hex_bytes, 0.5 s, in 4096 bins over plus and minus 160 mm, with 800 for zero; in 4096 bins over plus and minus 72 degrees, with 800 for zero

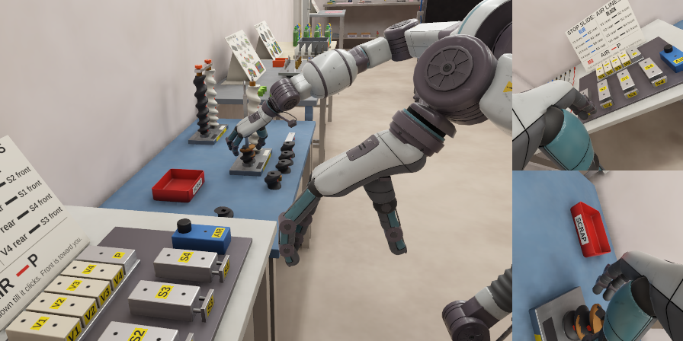R -53 566 1507, -15 87 47, -95 1 -31, 68, tips 21 14 153, 34 102 155, 9 102 154. L 108 335 505, 0 100 0, 100 0 0, 119, tips 22 14 152, 30 -130 154, 6 -130 154. Base. Camera 664, -1 40 92, 100 4 0

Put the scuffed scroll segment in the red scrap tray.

79C7FD8928008008006F280080C8008007F28008007F3800800800800800800800000800800800800800800800800800800800800
